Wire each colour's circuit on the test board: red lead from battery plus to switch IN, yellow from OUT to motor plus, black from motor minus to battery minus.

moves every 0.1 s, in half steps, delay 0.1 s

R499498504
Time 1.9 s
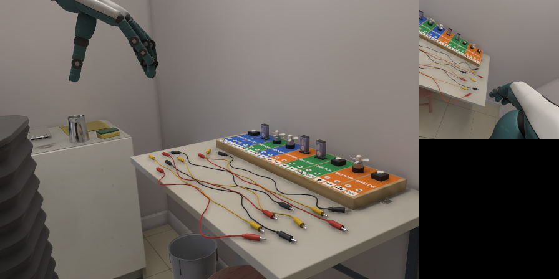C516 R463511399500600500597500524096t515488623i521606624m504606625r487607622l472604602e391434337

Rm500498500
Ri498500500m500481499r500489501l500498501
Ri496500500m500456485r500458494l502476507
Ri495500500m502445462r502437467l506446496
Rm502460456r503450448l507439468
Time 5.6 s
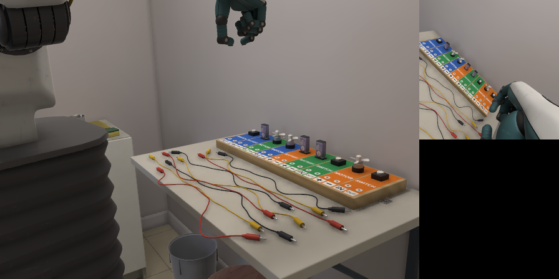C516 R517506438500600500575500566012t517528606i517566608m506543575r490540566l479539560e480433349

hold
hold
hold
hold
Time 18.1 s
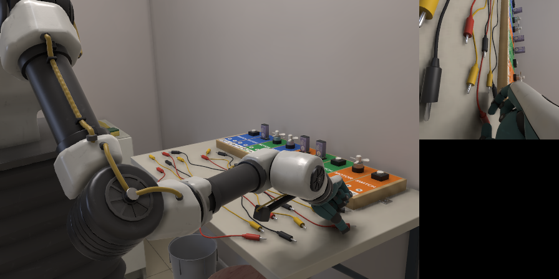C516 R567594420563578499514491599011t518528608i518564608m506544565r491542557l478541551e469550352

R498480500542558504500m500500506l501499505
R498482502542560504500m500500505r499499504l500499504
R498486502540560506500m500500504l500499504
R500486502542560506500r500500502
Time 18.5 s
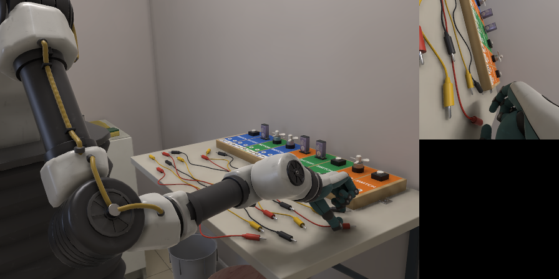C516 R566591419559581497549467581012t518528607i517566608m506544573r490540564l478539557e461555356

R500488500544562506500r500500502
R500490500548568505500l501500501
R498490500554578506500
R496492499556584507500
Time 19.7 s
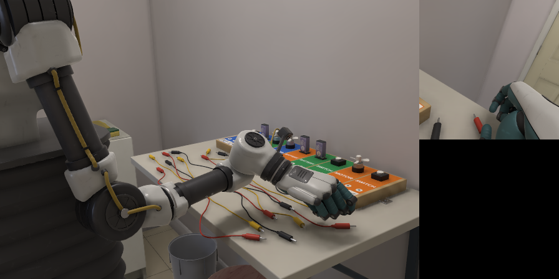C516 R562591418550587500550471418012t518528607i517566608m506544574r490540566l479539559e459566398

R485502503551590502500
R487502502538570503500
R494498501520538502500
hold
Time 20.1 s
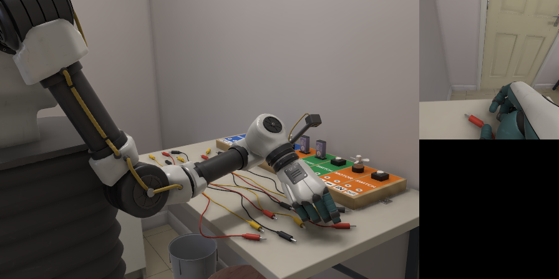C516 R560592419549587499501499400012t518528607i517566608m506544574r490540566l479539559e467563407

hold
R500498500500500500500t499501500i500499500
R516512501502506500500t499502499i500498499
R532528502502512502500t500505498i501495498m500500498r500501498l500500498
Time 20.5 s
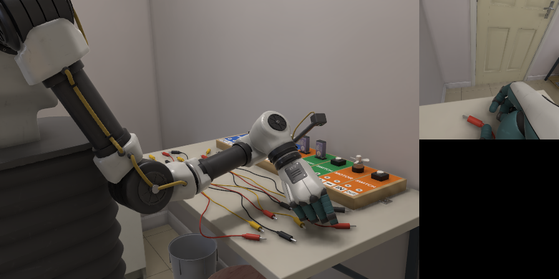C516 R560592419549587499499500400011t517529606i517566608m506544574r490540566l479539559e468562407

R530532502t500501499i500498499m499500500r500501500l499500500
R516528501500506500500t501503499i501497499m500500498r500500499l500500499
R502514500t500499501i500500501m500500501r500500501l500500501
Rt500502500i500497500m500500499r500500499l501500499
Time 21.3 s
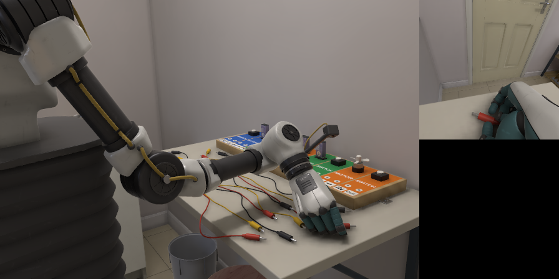C516 R565599419548587497493500400007t518531606i518564608m506544574r490540566l478539560e472560410

Rt500505500i500495500
R498498500
R498500500i500495500
Rt500501500i501495500
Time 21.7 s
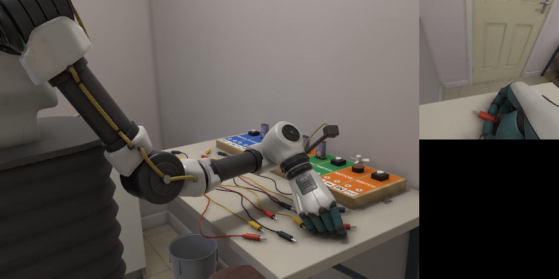C516 R565599419549587497493500400001t518535607i518559608m506544574r490540566l478539560e472560410

Rt500499499i501497499m500500499
Rt500502497i501495497m500500497r500500497l501500498
Rt501506496i501494496
Rt500505498i500496498m500500497r500500497l501501497
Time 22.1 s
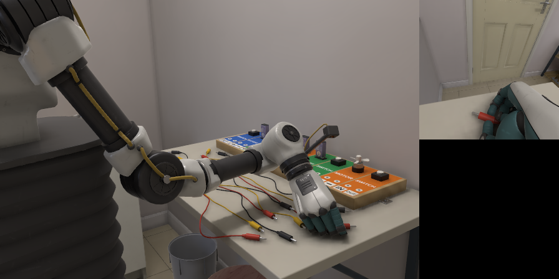C516 R565599419548587497493500400001t518535605i519557607m506544572r490540564l479539558e472560410

Rt500504499i500497499m500500497r500500497
Rt500503500i500498500m500500497r500500497l500500498
R498492500491492504500t501504499i501496499m500500497r500500497l500500498
R499482494477476512500t501505498m500500497r500500497l500500498
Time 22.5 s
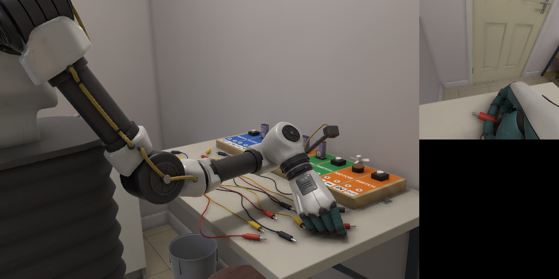C516 R565599419548588496494499400001t518535606i519557608m506544568r490540561l479540555e472560410

R501472494464464518500t501504498m500500497l500501498
R503464494457458520500t500502499i500498499m500500497r500501498l500501498
R504460503455458520500t500503499m500501498
R506456509457458520500t500502499r500501499
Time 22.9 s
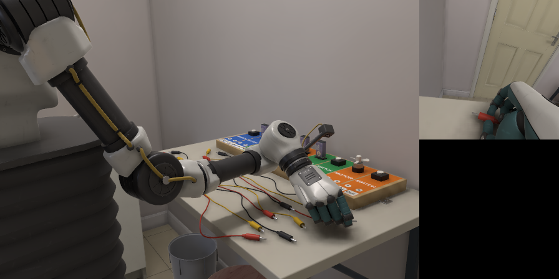C516 R566593418538591482525471407001t518535606i519557608m506544565r490541558l478541553e471560410

R509456518458458518500t500503498i500497498r500501499
R512458523458458518500t500503499
R513464529457456520500
R512468533457456520500
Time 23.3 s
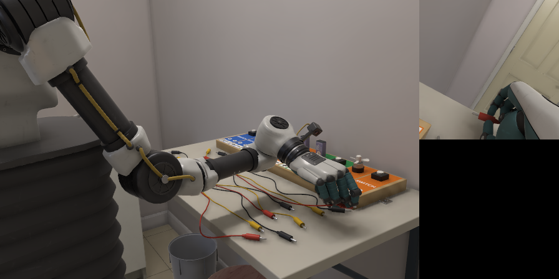C516 R568586422532589467554454430001t517535606i518557608m506545564r490542557l478541552e471560412

R513474537457456520500t501503499
R514478541458458518500m500500501r500500501
R516482544458458518500
R514484545458458518500i500498499
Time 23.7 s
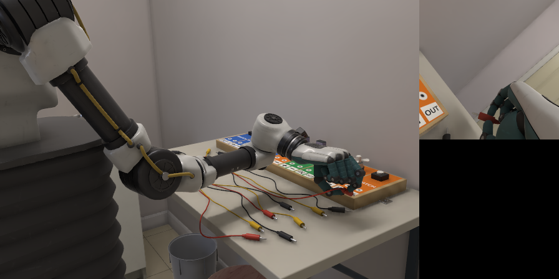C516 R571582428532582453574447458001t518534606i518557607m506545565r490542558l478541553e471559416

R513484547457456520500
R515482550457456520500
R515484550459458521500i500497499r499501499
R515486550457458520500
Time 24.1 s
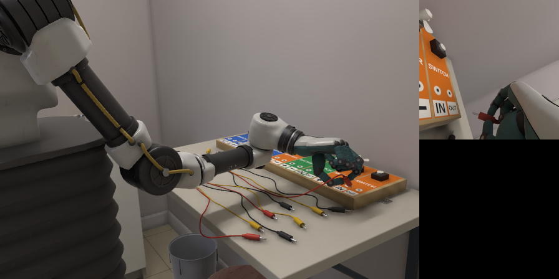C516 R575579438537571440589454500001t518535606i518557608m506545565r490542558l478541552e470558419

R515488552457456520500
R515486552458456518500t501504498i501496498m500500499
R515488552460456519500t501505498m500500498r500500499l500501499
R515494548459458521500t500506497i501495497
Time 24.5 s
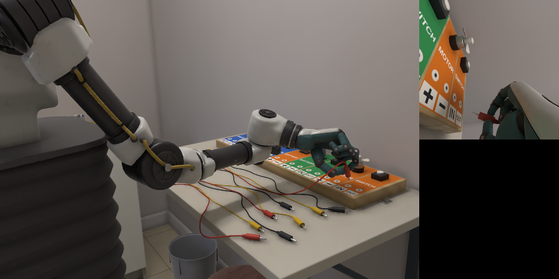C516 R579577448547558434588471537001t518535606i519557608m507545564r490543557l478541552e471557422

R514500541460460519500i501494497
R514508533464464518500t500507497i501492496r500501499
R510518524471470513500l500500499
R508522514480478510500t501506498i501494497
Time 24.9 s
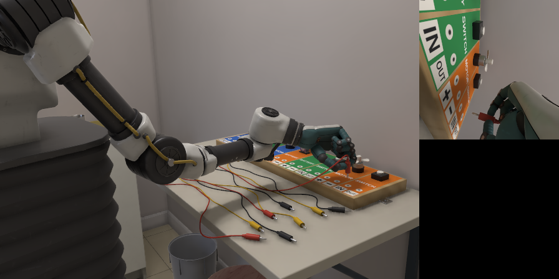C516 R582579453555549433580490559000t517535606i519557608m507545563r490543556l478542551e472555424

R503518507489488506500t501504498i501496498
R500508502t501503499r500499501l501500501
R498500502500498500500t500503499m500500501
Rm500500502l501499502
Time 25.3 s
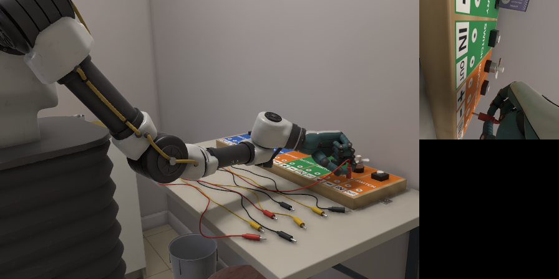C516 R583581454558547434577495564001t518535606i519557608m507545563r490543557l478542551e473555424

Rr500500501
hold
R498498500500500502500
R498502500497500504500
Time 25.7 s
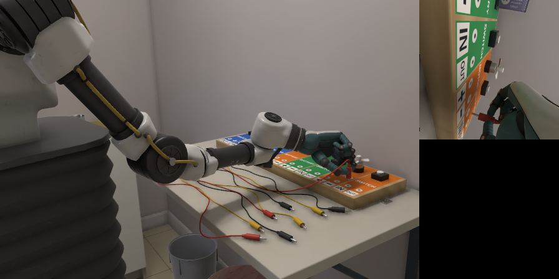C516 R583582454558548434577496564001t517535606i519557608m507545565r490542558l478541553e473555424

R498506500497500504500
R496506499
R496504501
hold
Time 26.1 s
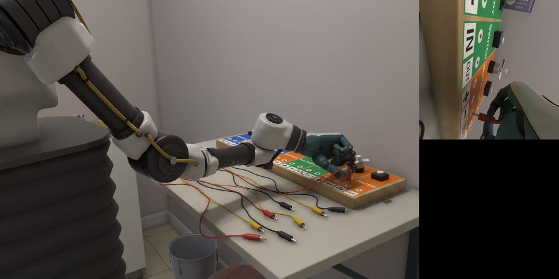C516 R582583454557548433577497564001t517535606i519557608m507545565r490542558l478541553e473555424

hold
R498496500
hold
Rt501505498m500500501
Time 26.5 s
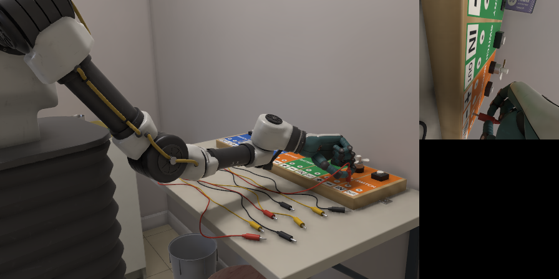C516 R583583454557548433577497564001t517535606i519557608m507545565r490542558l478541553e473555424

R498498500t501508496i501493496
R498502500t501509495i501491495m500500499r500500499l500500499
Rt501509495m500500498l500501499
Ri502491495r500501498
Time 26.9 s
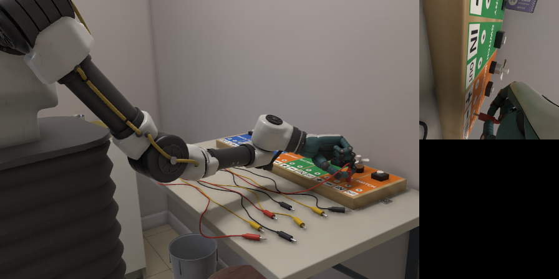C516 R583584454557548433577497564000t517535606i518557608m507545565r490542557l478541552e473555424

Rm500500498l500501499
hold
hold
hold
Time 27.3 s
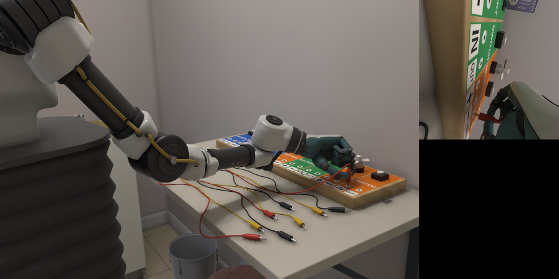C516 R583584454557548433577497564000t517536606i519557608m507545563r490543556l478542551e473555424

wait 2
R496500499
R496504499
R496508499
R496510499t502511494i502489493
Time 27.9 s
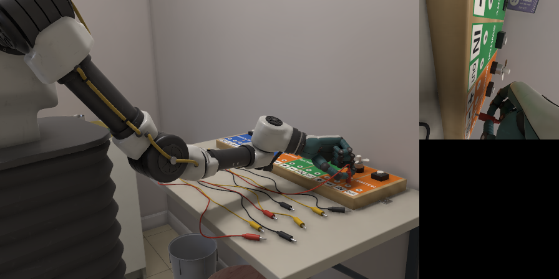C516 R583585454557548433577497564000t517536606i519557608m507545563r490543556l478542551e473555424

R496510499t502513493i502487492
R496514499t503515492i502485491
R496516499498500502500t503517491i501483489
R496516497t504518489i503481487
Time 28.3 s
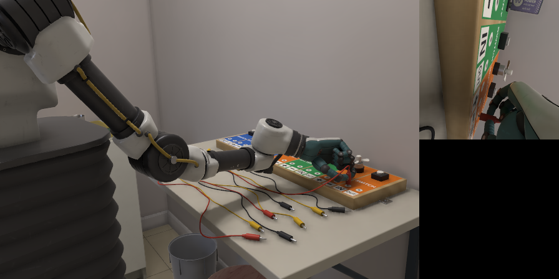C516 R583586454557547433577497564000t516536605i518557608m507545563r490543556l478542551e474554424

R496518499t504519489
R496520499
R496518499
hold
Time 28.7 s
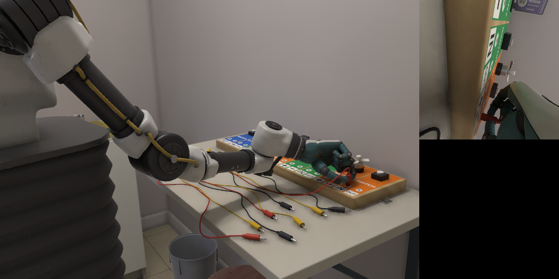C516 R583587454557547433577497564000t515536605i518557608m507545563r490543556l478542551e474554425

hold
R498498500500500502500
hold
hold
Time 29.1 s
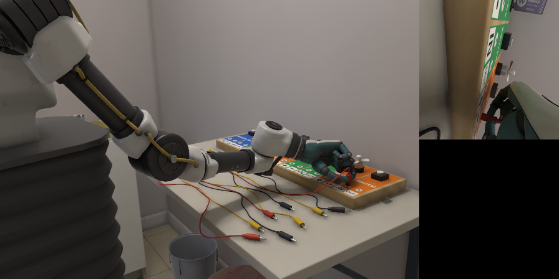C516 R583587454557548433577497564000t515536605i519557608m507545563r490543556l478542551e474554424

R498500502
hold
hold
R496498499t504517490i503483488m500500501
R496494501t503507496i501493495m500499505r500499502l500500502
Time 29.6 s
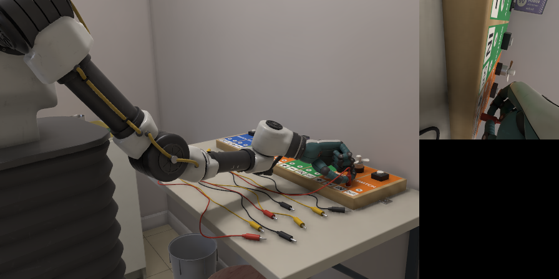C516 R583587454557548433577497564000t515536605i519557608m507545563r490543556l478542551e474554424

R490486508t502496500i499504499m500501507r500499505l501497505
R483478515t502492502i499509500m500501508r500498505l501497508
R480464521504502501500t501491503i499510500m500500507r500499504l501498506
R480454519511504504500t500494501i499506500m500498504
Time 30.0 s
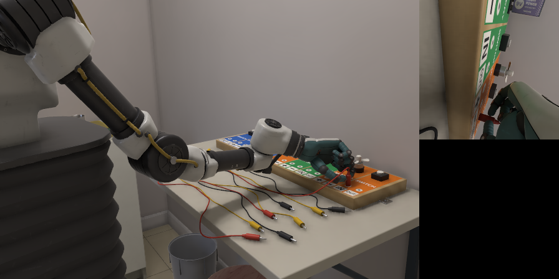C516 R581585456557548433577498564008t518531606i518563608m507545571r490542561l479539557e472555426

R485436515521508506500t500498499i500501500m500499502r500500502
R488430512525510509500i500499500r500500502l500500501
R492448509519508506500r500500502
R495474503t500501500r500500502
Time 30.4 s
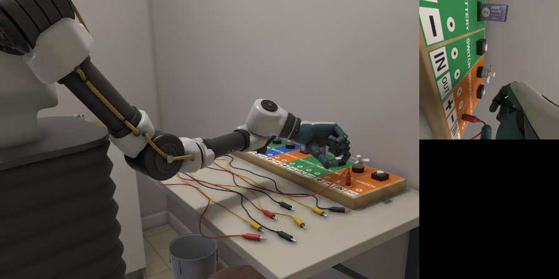C516 R578574459551560438580492559012t518528606i518566608m507544574r490541564l478539560e471554428

hold
R498494500500500500500r500499501
hold
hold
B500501503
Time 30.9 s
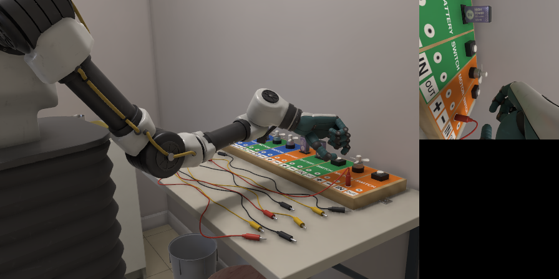C516 R578573459550561439581492558011t518528606i518566608m507544574r490540566l478539560e471554429

B498503512
B496506526
B494509541
B493511554
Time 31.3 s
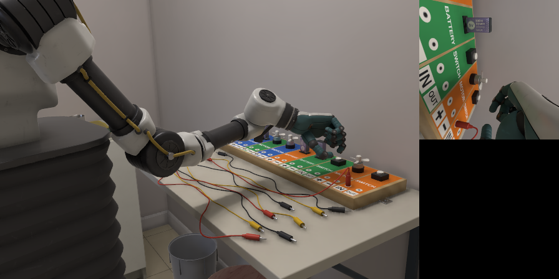C516 R573573471554561442577492564011t518528606i518566608m507544574r490540566l478539560e469554434

B491514564
B490516572
B489517577
R496496499 B489516579
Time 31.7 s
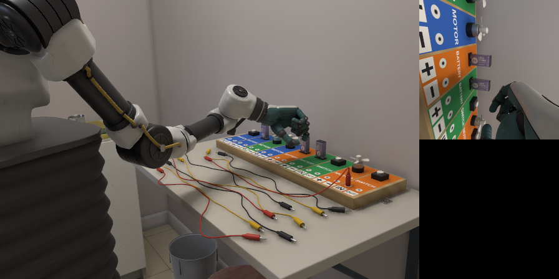C516 R557573501563561452565492576011t518528606i518566608m507544574r490540566l478539560e459554448

B489516578
B489516574
B490515568
B492513560
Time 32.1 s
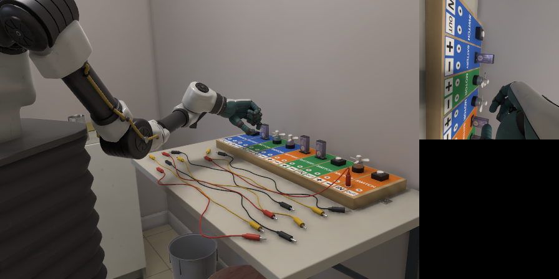C516 R526574538573561469545492589011t518528606i518566608m507544574r490540566l478539560e445554461

B494510548
B495508535
B497504520
hold
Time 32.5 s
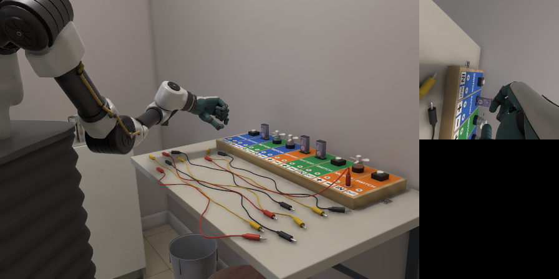C516 R510574551576561476535492593011t518528606i518566608m507544574r490540566l478539560e438554467

hold
hold
hold
hold
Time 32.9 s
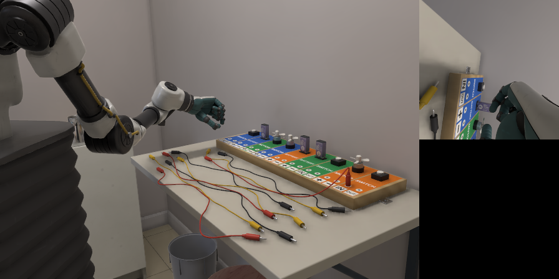C516 R510574552576561477535492593011t518528606i518566608m507544574r490540566l478539560e438554467

hold
hold
hold
R494500478515508519500
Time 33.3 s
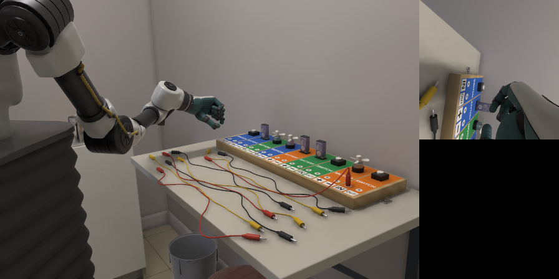C516 R509573552576561477535492594011t518528606i518566608m507544574r490540566l478539560e438554467

R488504459528516536500
R482506444538522548500
R483508442537522550500
R484512446537522550500
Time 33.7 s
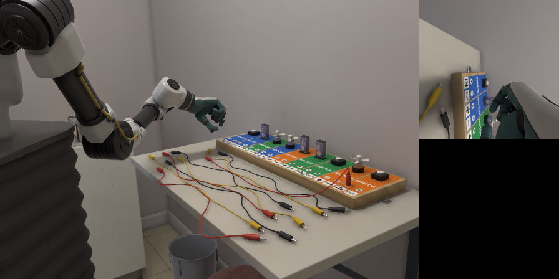C516 R507576545558580483546485587011t518528606i518566608m507544574r490540566l478539560e439559459

R485516450535522550500
R484524454535522550500
R486530455537522550500
R489534459538522548500
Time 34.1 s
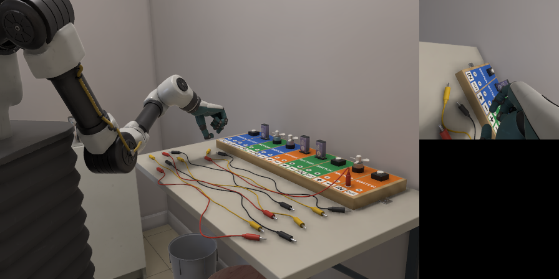C516 R502582535523597501566484574011t518528606i518566608m507544574r490540566l478539560e444563447

R491536464538522548500
R491534472537520550500
R494530480535520550500
R496524489535522550500
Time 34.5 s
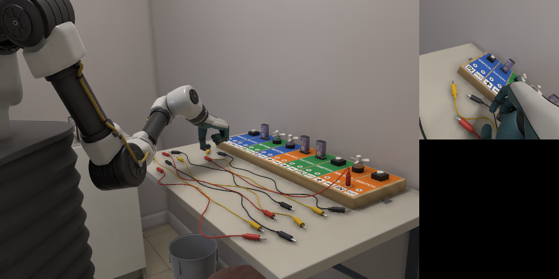C516 R500588530496597522578489562011t518528606i518566608m507544574r490540566l478539560e452565432

R497520493534520545500
R496510497525514531500
R498502498
R498496502
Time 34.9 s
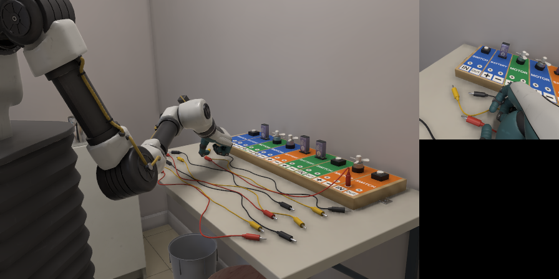C516 R499591530475588541586500551011t518528606i518566608m507544574r490540566l478539560e457564424

hold
R498498502500500500500
R493508507t500502499i500498499
R484524521500498500500t500507498i501494498m500500498r500500498l501500498
